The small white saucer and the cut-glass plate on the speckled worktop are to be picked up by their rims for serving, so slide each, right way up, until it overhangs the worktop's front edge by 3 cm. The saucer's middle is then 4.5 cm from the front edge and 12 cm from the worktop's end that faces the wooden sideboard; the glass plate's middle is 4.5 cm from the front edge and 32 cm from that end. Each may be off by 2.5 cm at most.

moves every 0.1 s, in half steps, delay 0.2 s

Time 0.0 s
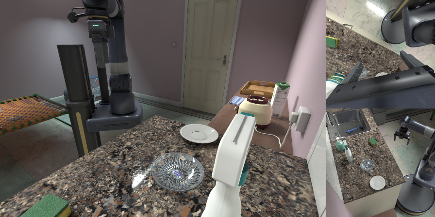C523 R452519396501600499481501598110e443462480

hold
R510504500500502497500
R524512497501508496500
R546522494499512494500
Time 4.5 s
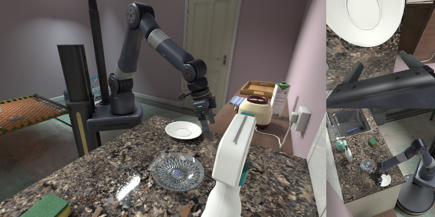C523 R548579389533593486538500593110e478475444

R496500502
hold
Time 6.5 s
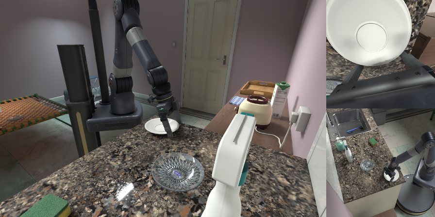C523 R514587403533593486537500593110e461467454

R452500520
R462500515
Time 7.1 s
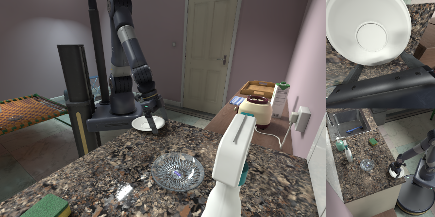C523 R502587408533593486537500593110e455465459

R507488497
R516474492
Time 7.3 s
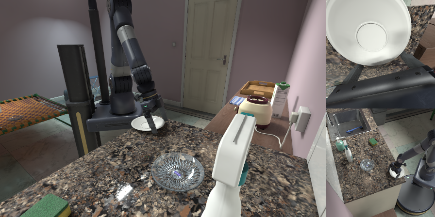C523 R502587408533593486537500593110e455465459

R526460484
R534454470
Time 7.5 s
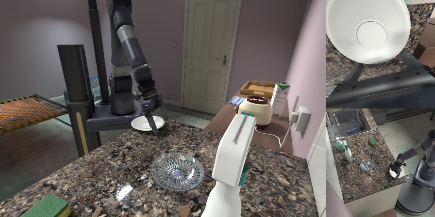C523 R503584407533593487537500593110e454464460

R537462445500502500500
R537474421500504500500
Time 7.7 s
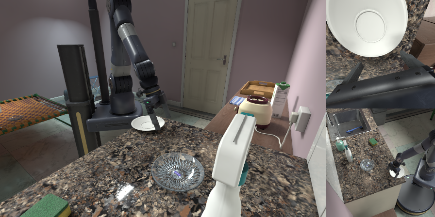C523 R507579404533593486537500593110e454464461

R536484405501506498500
R533490401500506500500
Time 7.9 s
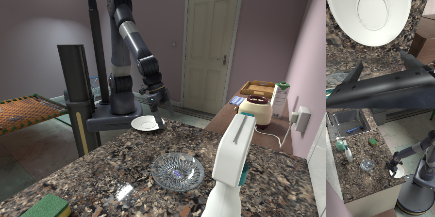C523 R511576396533593486538500592110e457465457

R535492399500506500500
R536494398500506500500
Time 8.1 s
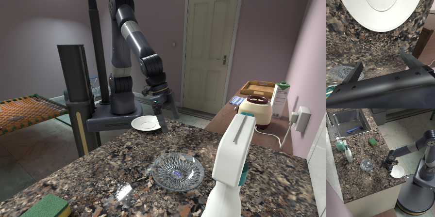C523 R515575385533593486540500591110e460468450

R535498399
R535500399498504499500
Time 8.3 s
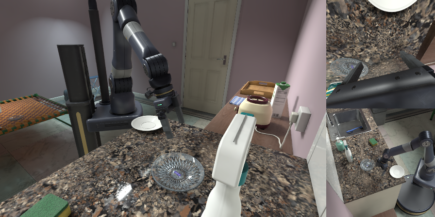C523 R519574374532594486542499591110e464472442

R535504399498506499500
R535508399498506499500
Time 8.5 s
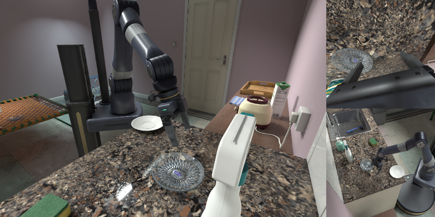C523 R522574363532593485543499590110e467476435

R535512402498506499500
R532514407498506499500
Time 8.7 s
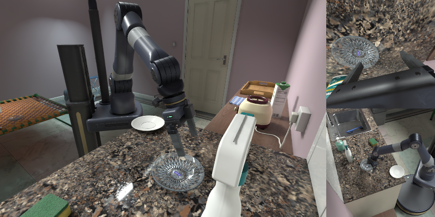C523 R526575352532593484545499589110e471482427

R528514419500506500500
R522512435
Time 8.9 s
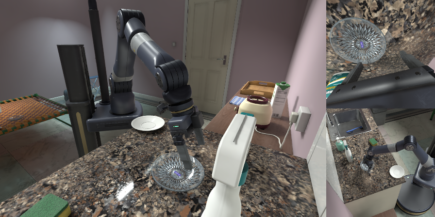C523 R530577341532593484547499588110e474489420

R516510453498502499500
R510506468
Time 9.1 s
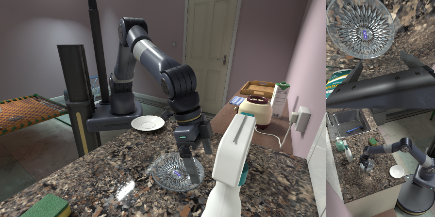C523 R532578334531594484549499587110e477496414

R506502485
hold
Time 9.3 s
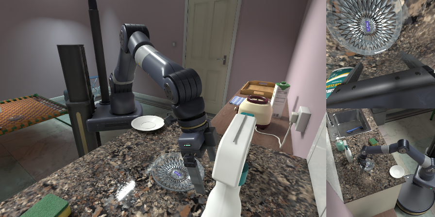C523 R534579330531593484549499587110e478500411

hold
hold
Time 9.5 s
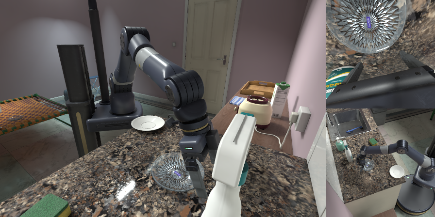C523 R534580329532593483549499587110e478501411

hold
hold
R500498503
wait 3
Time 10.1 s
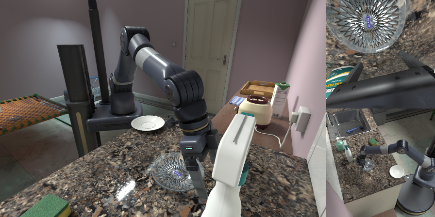C523 R534580329532593483549499587110e478501411

R500512503
R499526504499502502500
R491532509
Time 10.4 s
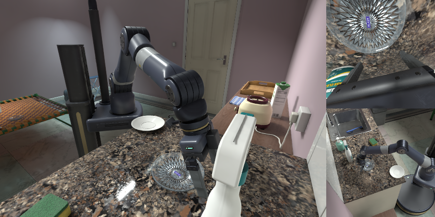C523 R534580329532593483549499587110e478501411

R484526513
R477514515
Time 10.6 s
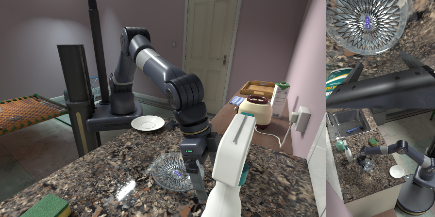C523 R534583330531593482550500587110e478501411

R473504518
R469500520
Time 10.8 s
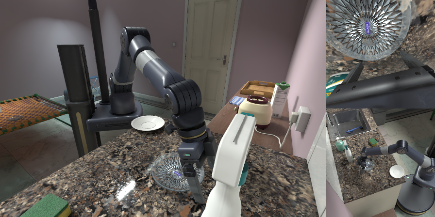C523 R532586331531594482550500587110e477500411

R464498523
R454498526
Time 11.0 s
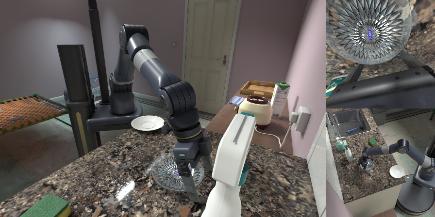C523 R529587333531593482550500587110e475497413

R445498532
R441498534500500500500
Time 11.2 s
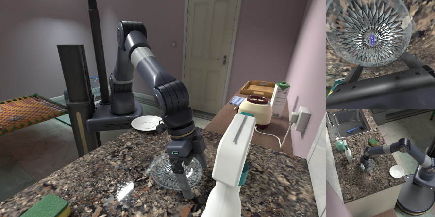C523 R525587335531593482550500587110e473494415

R440498536
R440498536
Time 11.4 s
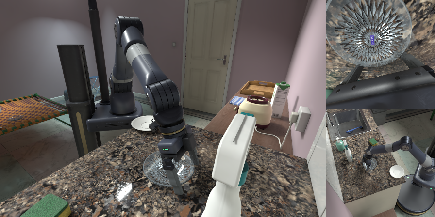C523 R519587338531593482550500587110e469490417

R440498536
R439500538
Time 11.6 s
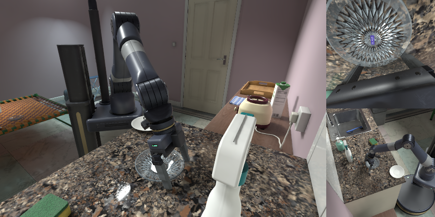C523 R512587342531593482550500587110e466486420

R440500536
R440500536
